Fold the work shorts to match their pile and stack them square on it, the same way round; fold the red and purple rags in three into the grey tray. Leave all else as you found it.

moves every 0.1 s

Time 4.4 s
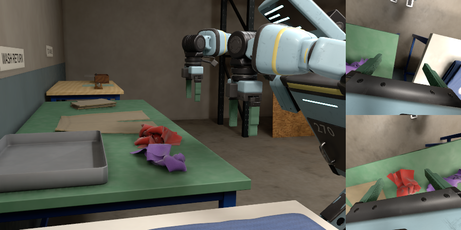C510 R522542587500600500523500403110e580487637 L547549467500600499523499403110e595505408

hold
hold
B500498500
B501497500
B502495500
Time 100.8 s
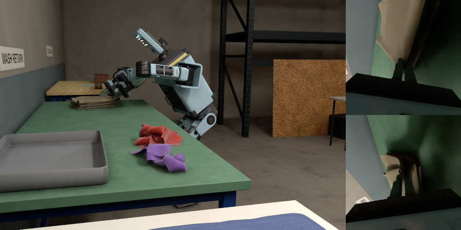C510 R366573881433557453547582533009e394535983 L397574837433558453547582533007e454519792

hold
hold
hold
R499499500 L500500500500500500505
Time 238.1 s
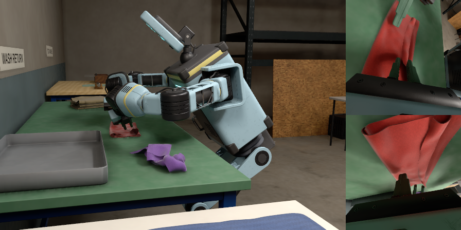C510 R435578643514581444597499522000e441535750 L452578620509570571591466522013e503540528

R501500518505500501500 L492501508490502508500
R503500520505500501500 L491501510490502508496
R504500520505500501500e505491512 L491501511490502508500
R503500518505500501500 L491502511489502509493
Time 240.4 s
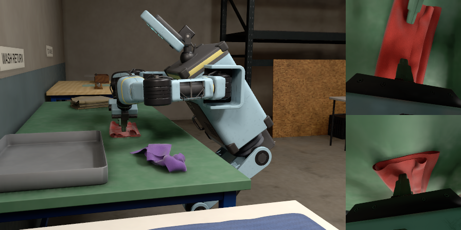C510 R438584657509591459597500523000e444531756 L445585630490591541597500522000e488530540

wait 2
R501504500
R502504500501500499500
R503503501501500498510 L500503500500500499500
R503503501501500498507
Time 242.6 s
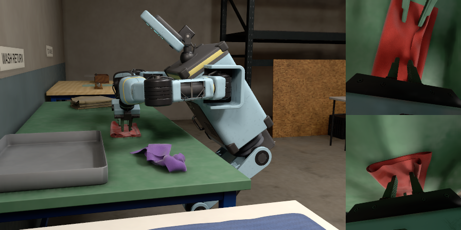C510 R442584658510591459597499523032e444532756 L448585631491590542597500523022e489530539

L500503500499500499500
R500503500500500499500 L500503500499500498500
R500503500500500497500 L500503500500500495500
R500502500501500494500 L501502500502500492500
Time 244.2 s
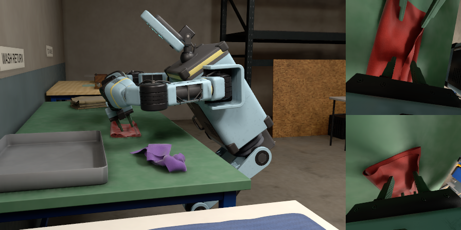C510 R444581658538586465592468522050e442534752 L449582631525584549590461521039e484535544

R500504500
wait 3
L499498500499500501495
L497492500499500504489
L495488500499500505500
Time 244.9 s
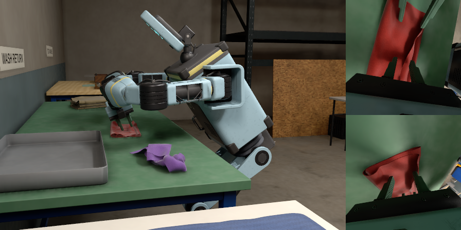C510 R444581658538586465592468522050e442534751 L449582631523585548590463521033e484534544

L495489500499500506491
L495494501497500508500
L494499501496499510491
L494501502495499510500
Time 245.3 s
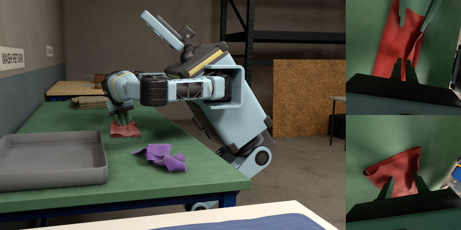C510 R444581658538586465592468522050e442534751 L447578631512589545594476523009e485530544

L494502502495499510491
L495502503495499511500
L496503502495498511500
L498505503496498507500
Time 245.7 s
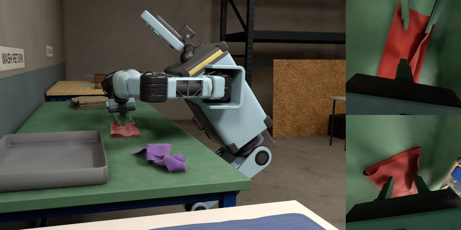C510 R444581658538586465592468522050e442534751 L445579632497592538596493526000e484527544

L499508504497498503500
L500511505498498502500
L501513505498498502500
L502511505498497502500
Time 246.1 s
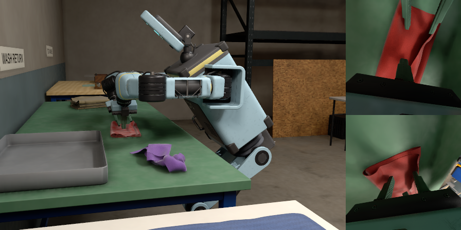C510 R444581658538586465592468522050e442534751 L445583634492594534596498529000e483528546

L503508504498497501500
L505505502497495500500
L506502501497493499500e497493504
L509501501496492498500e497491504
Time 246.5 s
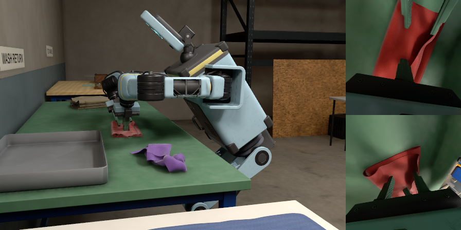C510 R444581658538586465592468522050e442534751 L447585635489595530593499536000e482527547

L511501501496493498500e497493505
L510502500496493499500e498493503
L509501500497493499500
L505501500498495498500
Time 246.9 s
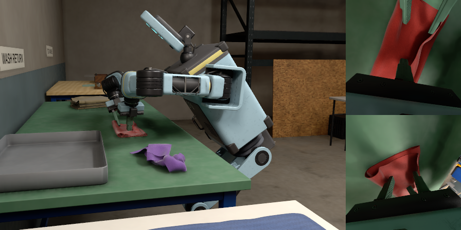C510 R444581658538586465592468522050e442534751 L451585635488596524589500546000e481524549

L502501500499498499500
hold
hold
hold
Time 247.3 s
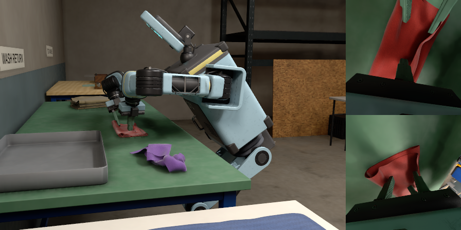C510 R444581658538586465592468522050e442534751 L452585635488597523588500547000e480523550

R501505501501500501500
R502506501500500502503
R502506501500500504500
R503507501500500505505
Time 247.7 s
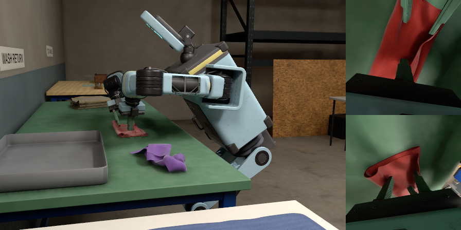C510 R444581658535587465593472522052e442534752 L452585636488597523588500547000e480523550

R503507501499500506500
R503507501499500507503
R503507501499500508500
R503507501499501508503
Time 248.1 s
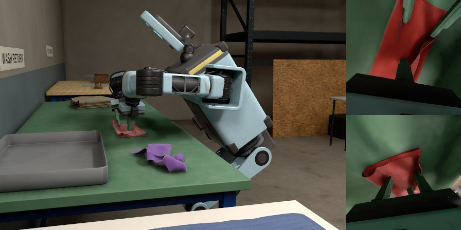C510 R445582658522590462596486523060e443533755 L452585635488597523588500547000e480523550

R503507501498500507500
R502507501498500507500
R502506501499500506500
R502506501500500505500
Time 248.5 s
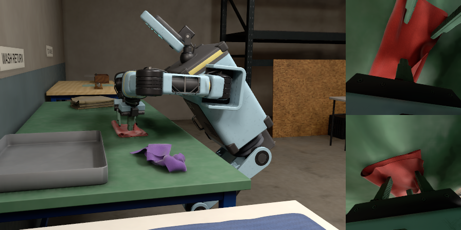C510 R446583658512591460597497523061e445533757 L452585635488597523588500547000e480523550

R501506500500500503500
R501505500500500501503
R501505501
R501506501
hold
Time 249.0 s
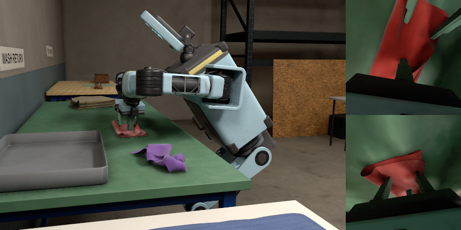C510 R446584658510591459597500523063e445533758 L452585635488597523588500547000e480523550

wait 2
L502500501
L504499503
L506499503499497499500
L506500502498494498500
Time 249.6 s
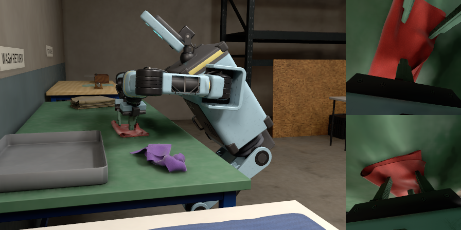C510 R446584658510591459597500523063e445533758 L453585636488597522588500548000e480523550

L506500501497492498500
L506500500496492498500
L505500500496492498500
L505500500497492497500
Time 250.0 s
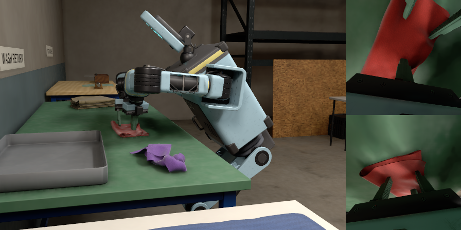C510 R446584658510591459597500523063e445533758 L456585636489598516582500557000e478521553

L504501499497492497500
L503501497497491497500
L503501496497491496500
L503500494497491496500
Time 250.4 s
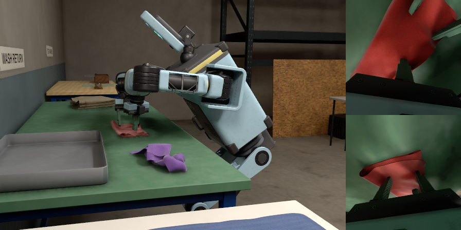C510 R446584658510591459597500523063e445533758 L458585635492599510573499569000e477520555

L503501493497491496500
L503501492497491496500
L502501492497491497500
L502500492497491497500
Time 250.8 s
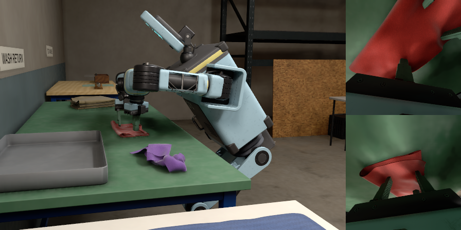C510 R446584658510591459597500523063e445533758 L459586632496600505563499578000e477520555

L503500491497490496500
L503500491497491496500
L504501492498494498500
L504501491
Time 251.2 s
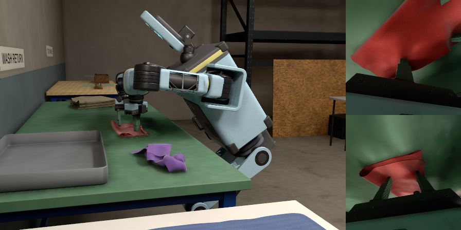C510 R446584658510591459597500523063e445533758 L460586628500600501552499585000e478519554

L504500490500499500500e506497492
L504500489500499500500e507496491
L505500489
L504500488500499500500
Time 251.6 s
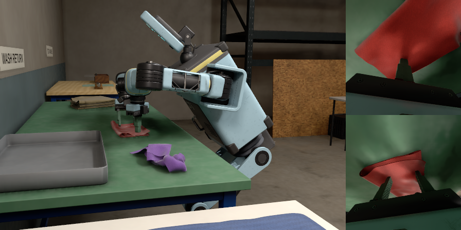C510 R446584658510591459597500523063e445533758 L462585624500600501551499586000e481518550

L504501488
L504500489500499500500
L504500490500498500500
L504500491
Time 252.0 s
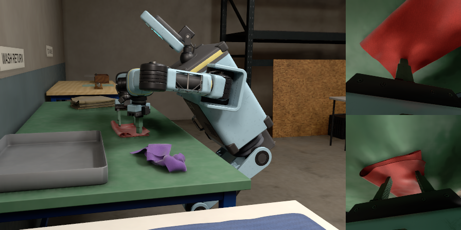C510 R446584658510591459597500523063e445533758 L464585619500600501549499587000e484519545

L503500493
L502500494499499499500
hold
hold
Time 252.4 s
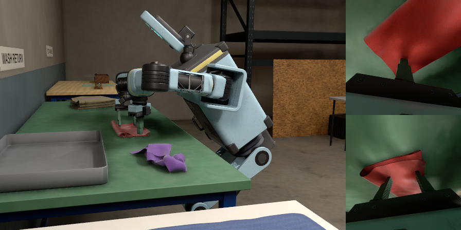C510 R446584658510591459597500523063e445533758 L465585617501600500548500588000e486519543

hold
R501503500502500500500 L499497500500502501500
R501499501503500501500 L499494500500505501500
R501495501504500501500 L500491500500506500500
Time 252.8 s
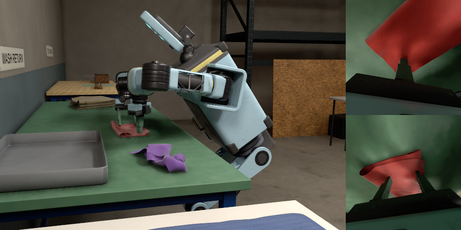C510 R446583659509592461597500523064e445533757 L465584617500600500552500585000e486518543

R501491501504500501497 L500490500500506500510
R501489501505500501500 L500489500500508500509
R502489502507499502496 L502489500500511500510
R503489503508498502500 L503489500500513500500
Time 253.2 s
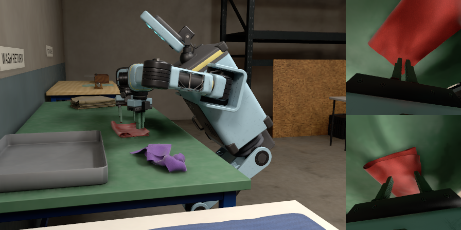C510 R447579659507595470597500524057e443529754 L466579617500600500563500577016e487516543

R505490505508497502500 L505489500500513500514e503492499
R506491505508497502500 L505489500500513500500
R507492505508497502495 L505490500500513500507
R506494505508498502500 L505493501500513500500
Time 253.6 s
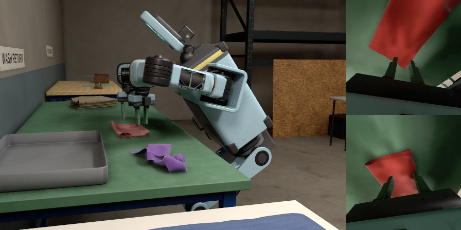C510 R449575662506598481596500528052e441523749 L468574617500600500577500564031e488513542

R506496505507498502500 L505496500500513500505
R506498505507497502500 L505499500500512500500
R506500505507497502496 L504500500500511500505
R506501504506498502500 L503500500500511500500
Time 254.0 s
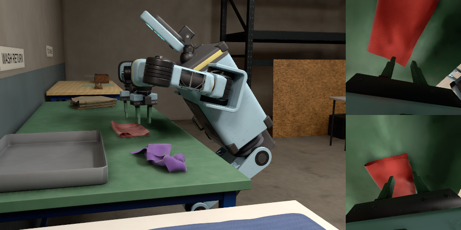C510 R452574664503599490595500531048e440520745 L469574617500600500586500551041e488514542

R505500504506498502500 L503500500500511500505
R504500504506498502500e498490490 L503500500500511500500
R503500503506498502500 L502500500500510500500
L501500500500506500500
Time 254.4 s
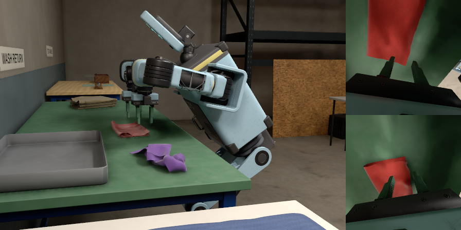C510 R453574665500600500594500534048e440517741 L471574617500600501594500535046e488514542

R501500500501500500497
R500500500500500500497
hold
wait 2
R501504500500500501500 L500505500499500501500
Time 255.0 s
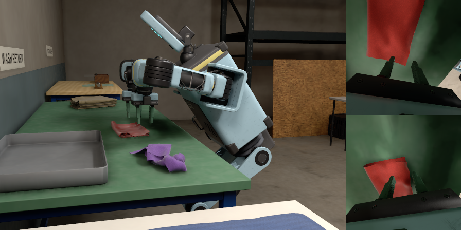C510 R453574665500600500594500534045e440517741 L471574617500600501594500534046e488514542

R501508500500500502497 L500510500499500502496
R501511500499500502500 L501513501499500502500e498503500
R501512500499500502500 L501514501499500502496e497504502
R501513501499500502500 L500514500499500502500e497505502
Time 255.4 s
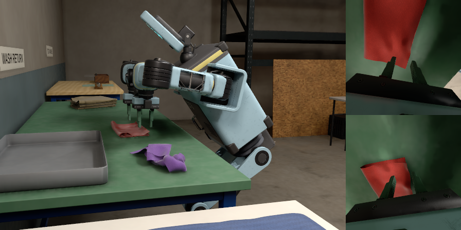C510 R454578665497600499594503534042e439519741 L471579617497600499594503534040e487516542

R501512500499499502496 L500515500499500502500e497506500
R501510500499499502500 L500513500499500502500e497504501
R502510501499500502500 L501511500499500502500
L500505500
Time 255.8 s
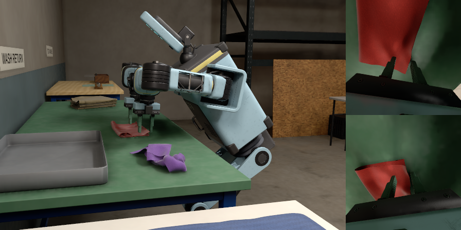C510 R454583666494600498594506535038e439521741 L471584617494600497594506534040e486518543

R500501500 L500502500500500501497
L500501500500500500497
hold
hold
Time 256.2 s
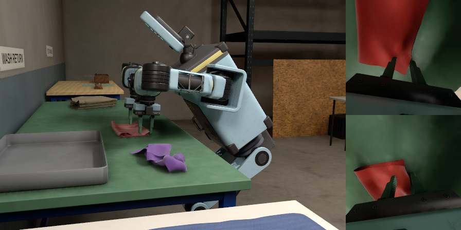C510 R454583666494600498594507534038e439521741 L471585617494600497594507534037e486518543

hold
R500501500
R500502500 L500502500
R500503500 L500503500
R500503500 L500503500
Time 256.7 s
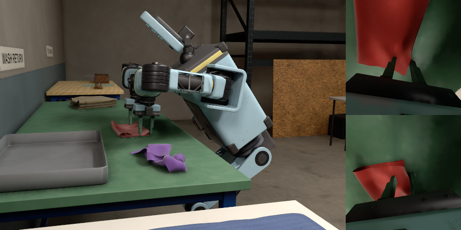C510 R454584666494600498594507534038e439522741 L471586617494600497594507534037e486519543

R499503500 L500503500
R499503500 L500503500
R500504500 L500503500
R500504500
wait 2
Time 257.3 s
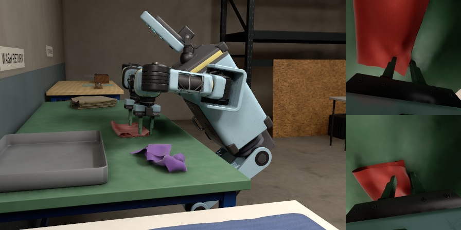C510 R454585666494600498594507534037e439522741 L471586617493600497594507534037e486519543

R499503500500500500495 L499503500500500500496
R498503499 L498503499
R497503499500500501490 L496503499500500500494
R496503498 L496502498
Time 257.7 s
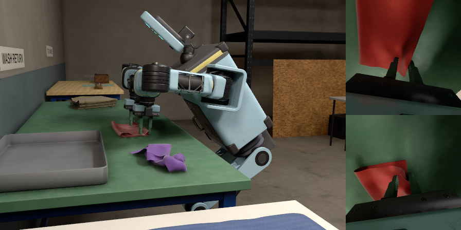C510 R454585665493600498594507535027e439522741 L470586617493600497594507534027e486519543

R496503499500500500494 L497502498500500500495
R495503498 L496503498
R497503499500500499494 L496503499500500500494
R497503499 L496503498
